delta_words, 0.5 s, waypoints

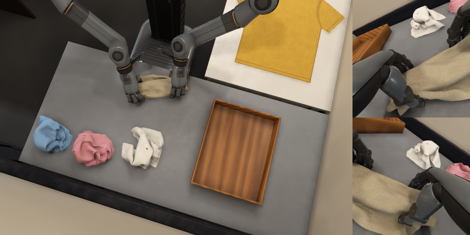R -164 1143 361, 22 97 0, 6 -1 -100, 66, tips 17 2 124, 27 82 124, 6 88 124, -16 90 121. L -20 1147 383, -21 98 -6, -13 3 99, 72, tips 17 0 124, 28 -93 125, 6 -84 125, -16 -80 120. Base. Camera 1165, 0 98 20, 100 0 0

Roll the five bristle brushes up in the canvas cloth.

R right 1 down 1 near 1 tipaway 0 close 15t500506500i500498500m500499500r500499500 L right 1 down 2 near 6 tipaway 0 close 15t500494500i500499500m500504499r499497501 B500500500
